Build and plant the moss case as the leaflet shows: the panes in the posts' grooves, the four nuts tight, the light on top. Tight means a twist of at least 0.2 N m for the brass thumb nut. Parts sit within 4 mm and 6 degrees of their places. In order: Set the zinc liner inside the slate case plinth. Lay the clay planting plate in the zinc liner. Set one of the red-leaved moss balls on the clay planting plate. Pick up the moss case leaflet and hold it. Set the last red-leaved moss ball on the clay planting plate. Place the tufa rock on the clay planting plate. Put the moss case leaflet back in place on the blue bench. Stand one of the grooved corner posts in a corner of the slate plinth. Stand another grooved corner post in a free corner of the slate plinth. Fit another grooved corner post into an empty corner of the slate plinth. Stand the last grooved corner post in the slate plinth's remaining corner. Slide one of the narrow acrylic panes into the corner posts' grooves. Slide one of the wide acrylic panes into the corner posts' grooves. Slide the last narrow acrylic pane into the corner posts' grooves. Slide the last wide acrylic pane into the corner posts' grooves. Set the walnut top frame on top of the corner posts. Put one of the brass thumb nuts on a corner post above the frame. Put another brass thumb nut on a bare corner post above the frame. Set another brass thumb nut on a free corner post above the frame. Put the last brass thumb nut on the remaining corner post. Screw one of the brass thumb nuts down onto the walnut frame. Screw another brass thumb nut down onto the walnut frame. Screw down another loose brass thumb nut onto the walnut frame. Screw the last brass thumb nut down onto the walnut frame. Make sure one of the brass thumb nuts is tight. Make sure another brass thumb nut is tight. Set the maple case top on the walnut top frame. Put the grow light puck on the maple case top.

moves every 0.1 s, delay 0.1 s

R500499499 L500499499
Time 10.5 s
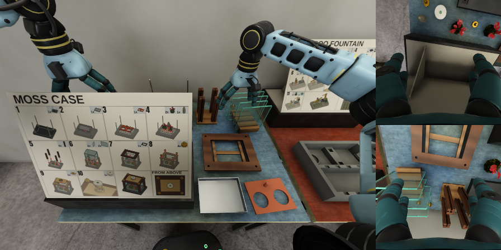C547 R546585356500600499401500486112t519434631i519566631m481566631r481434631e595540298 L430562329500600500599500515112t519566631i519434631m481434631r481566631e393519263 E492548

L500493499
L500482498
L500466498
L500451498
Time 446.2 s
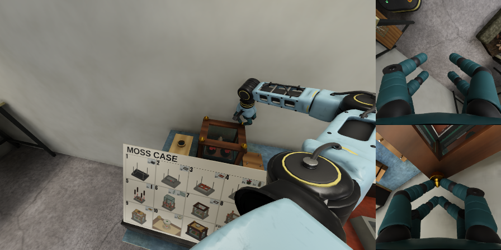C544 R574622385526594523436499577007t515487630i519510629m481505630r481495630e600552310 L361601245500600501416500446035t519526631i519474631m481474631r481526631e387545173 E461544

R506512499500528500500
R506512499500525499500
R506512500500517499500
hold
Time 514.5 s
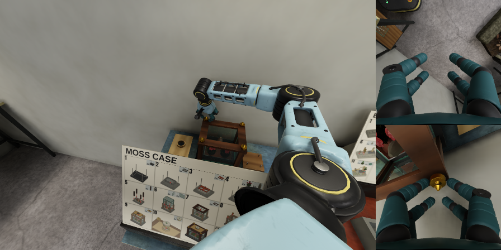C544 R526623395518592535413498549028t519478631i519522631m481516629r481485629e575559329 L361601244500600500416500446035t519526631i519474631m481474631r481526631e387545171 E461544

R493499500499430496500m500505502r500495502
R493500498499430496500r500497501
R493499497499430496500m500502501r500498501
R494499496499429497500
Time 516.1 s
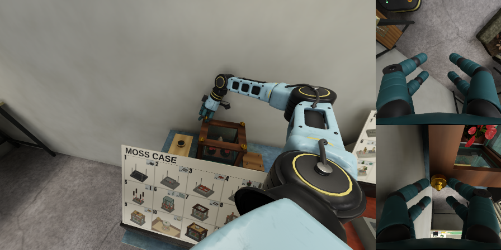C544 R520623392466594505485500401029t519478631i519522631m481522631r481478631e581557326 L361601244500600500416500446035t519526631i519474631m481474631r481526631e386545171 E461544

R500499500500506500500t500505500i500495500m500494500r500505500
R500499500500510500500t500499499i500501500m500494500r500505500
R500500500500517500500t500504499i500498500m500499500r500501500
R501499501500525500500t500514495i500483494m500486494r500514494
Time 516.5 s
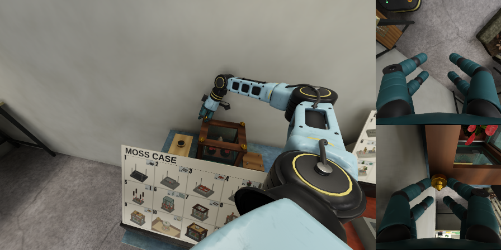C544 R520623392466594508478500403023t519481632i519521632m481516631r481484631e581557326 L361601244500600500416500446035t519526631i519474631m481474631r481526631e386545171 E461544

R502499502500536500500t500523490i500469485m500473485r500527485
R504499503500549500500t500528485i500461477m500467478r500533478
R505499503500559501500t500527486m500476484r500524484
R505498503500564501500i500462478m500478485
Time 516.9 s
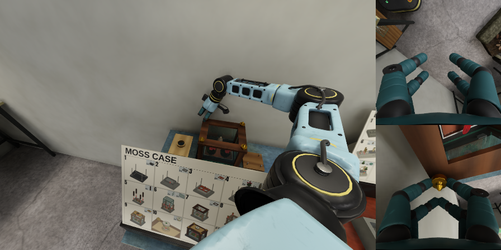C544 R521623394473594520440500420018t518485631i519519631m481505626r481495626e584557324 L361601244500600500416500446035t519526631i519474631m481474631r481526631e386545171 E461544

R506498502501566501500i500462477
R506498501501567501500m500477484
R507498500501567500500e482500513
R507498499500567500500e477500515
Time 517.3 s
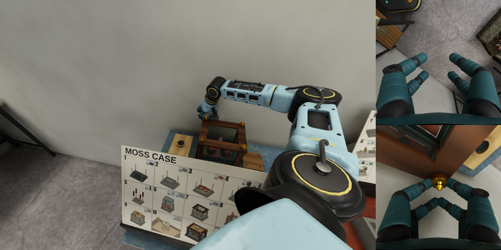C544 R524623395493594533402500481018t518485631i519519631m481505626r481495626e583557324 L361601244500600500416500446035t519526631i519474631m481474631r481526631e386545171 E461544

R507498498500567500500e473498517
R506498497501567500500
R506498496501567500500
R505498495501567500500
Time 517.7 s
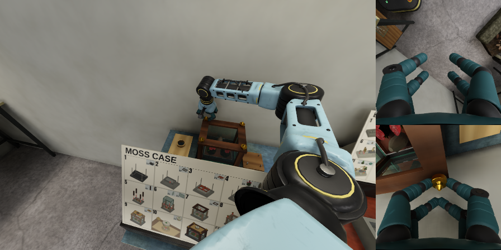C544 R527623395518594529415500552018t518484631i519519631m481505626r481495626e576557329 L361601244500600500416500446035t519526631i519474631m481474631r481526631e386545171 E461544

R504499494500567500500
R503498494500567500500
R502499493500567500500
R500499493500567500500e468503509
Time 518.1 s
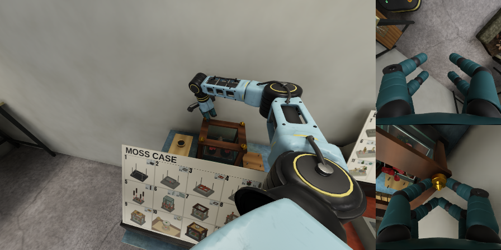C544 R528623392533594509473500596018t518484631i519519631m481505626r481495626e566558334 L361601244500600500416500446035t519526631i519474631m481474631r481526631e387545172 E461544

R500498495501556500500
R500498497501536500500
R500498499501518500500
hold
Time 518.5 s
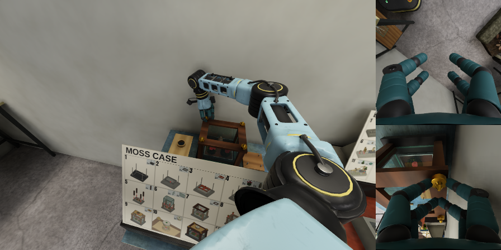C544 R528623390533594490529500596018t518484631i519518631m481505626r481495626e558559336 L361601244500600500416500446035t519526631i519474631m481474631r481526631e387545171 E461544

hold
hold
R501498502501494500500t500521491i500470485m500482489r500518489
R502498502502485500500t500507498i500489497m500494497r500506497
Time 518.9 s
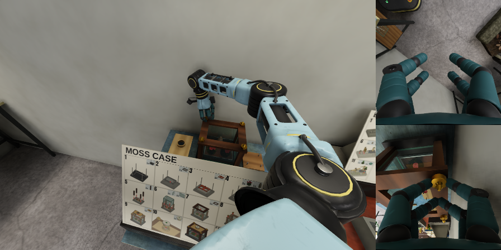C544 R528623390533594490532499595018t518484631i519519631m481505626r481495626e557559336 L361601244500600500416500446035t519526631i519474631m481474631r481526631e387545171 E461544

R502498504503466499500t500499500i500501500m500501500r500499500
R501499506503449498500t500497500i500503500m500503500r500497500
R500499507502436497500t500496499i500505499m500504500r500496500
R499499507502430497500t500496499i500506500m500510502r500490502
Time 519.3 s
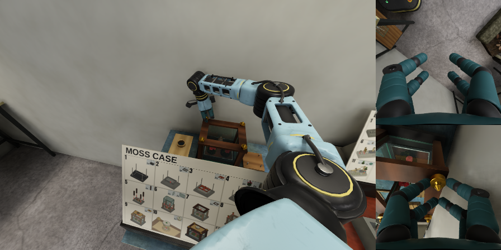C544 R528623391535594506494496600025t518480632i519520631m481508627r481492627e562559335 L361601244500600500416500446035t519526631i519474631m481474631r481526631e387545171 E461544

R498499506501429496500t500497499i500502500m500512503r500489503e533495487
R496499504501429496500t500498500m500511503r500490503e531494487
R494499503500430496500t500500501i500499500m500507502r500493502
R494499502500430496500i500499500m500505502r500495502
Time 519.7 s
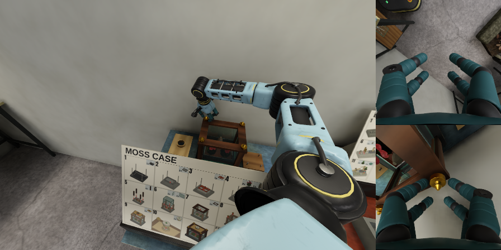C544 R527623394523592531424497565031t518476631i519524631m481519630r481481630e572557331 L361601244500600500416500446035t519526631i519474631m481474631r481526631e386545171 E461544

R493499501499430496500t500501500m500503501
R493499500499430496500
R493499498499430496500
R494499497499430496500
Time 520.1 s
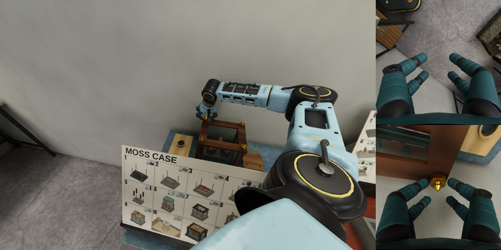C544 R524623395498592539400501492030t518477631i519523631m481522631r481478631e581557326 L361601244500600500416500446035t519526631i519474631m481474631r481526631e386545171 E461544

R494499496499429497500
R495499495498429497500
R496499494497428499500
R497500494496431500500
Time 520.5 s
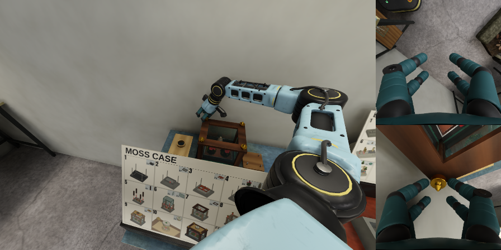C544 R521623394475594525435503424030t518477631i519523631m481523631r481478631e585557323 L361601244500600500416500446035t519526631i519474631m481474631r481526631e386545171 E461544

R498499495497449501500
R499499496499470501500
hold
hold
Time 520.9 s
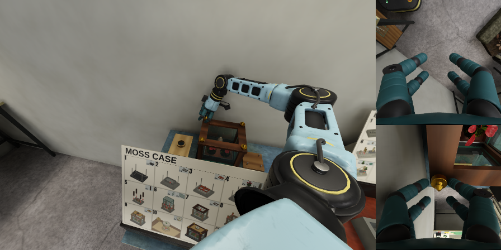C544 R520623392466594506483500401030t518477631i519523631m481523631r481478631e581558325 L361601244500600500416500446035t519526631i519474631m481474631r481526631e387545171 E461544

hold
R500499499
R500499500500501500500t500505500i500490500m500495500r500505500
R500499500500503500500
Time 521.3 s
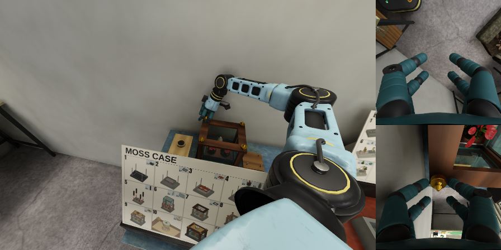C544 R520623392466594506485501401029t518477631i519523631m481523631r481478631e581558326 L361601244500600500416500446035t519526631i519474631m481474631r481526631e386545171 E461544

R500499500500507500500t500505500i500495500m500495500r500505500
R500499500500510500500t501500500i500501499m500495500r500505500
R500500501500517500500m500495500r500505500
R501500502500525500500t500505498i500490497m500494498r500506498
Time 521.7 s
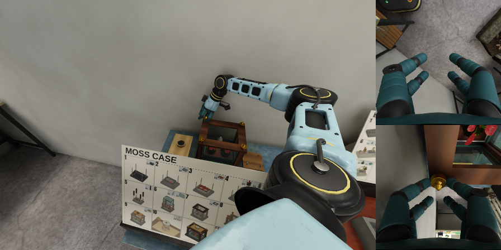C544 R520623392466594508478500403024t519480631i519520632m481516631r481484631e582558326 L361601244500600500416500446035t519526631i519474631m481474631r481526631e386545171 E461544

R502500503500537500500t500516494i500475490m500481491r500519491
R504499504500549500500t500524489i500463480m500470482r500530481e506496496
R505499504500558501500t500526487i500461476m500472481r500529480e504495499
R506499504500563501500i500460476r500524483
